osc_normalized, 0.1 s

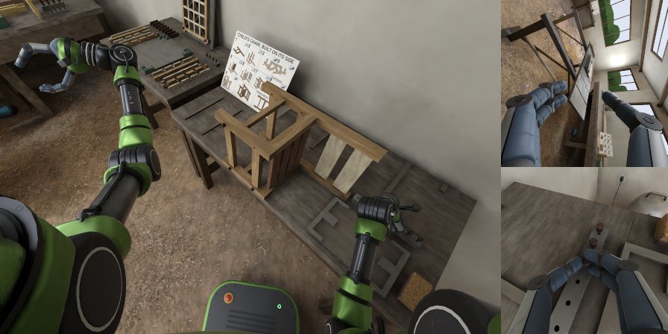R 428 -472 846, -14 -69 -71, -98 19 0, 2, tips 0 -10 145, 12 8 146, -12 10 146. L 565 688 1222, -54 80 -26, 14 39 91, 51, tips 0 35 145, 12 -34 146, -12 -34 147. Base. Head 8 55. Camera 105 11 1561, 56 8 -82, 14 -99 0

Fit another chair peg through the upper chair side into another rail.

[-0.001, -0.003, 0.012, -0.041, -0.002, 0.000, 1.00, 0.000, 0.000, 0.000, 0.000, 0.000, 0.000, 0.000, 0.000, 0.000, 0.000, 0.000, 0.000, 0.000, 0.000, 0.000, 0.18, 0.000, 0.000, 0.000, 0.000, 0.000, 0.000, 0.000, 0.000, 0.000, 0.000, 0.000, 0.000, 0.000, 0.000]
